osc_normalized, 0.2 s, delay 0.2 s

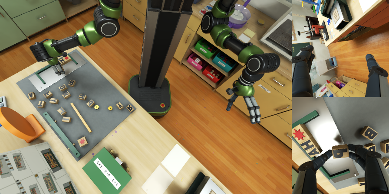R 143 -656 72, 1 1 -100, 91 41 2, 35, tips 0 -26 145, 12 26 147, -12 26 146. L 495 294 301, 77 14 -62, -61 -9 -78, 126, tips 0 75 145, 12 -74 147, -12 -74 147. Base. Camera 679 -203 869, -41 10 -91, 2 99 10

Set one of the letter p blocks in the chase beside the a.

[-0.045, -0.064, -0.006, -0.004, -0.003, 0.096, 0.67, 0.000, 0.000, 0.000, 0.000, 0.000, 0.000, 0.000, 0.000, 0.000, 0.000, 0.000, 0.000, 0.000, 0.000, 0.000, -1.00, 0.000, 0.000, 0.000, 0.000, 0.000, 0.000, 0.000, 0.000, 0.000, 0.000, 0.000, 0.000]
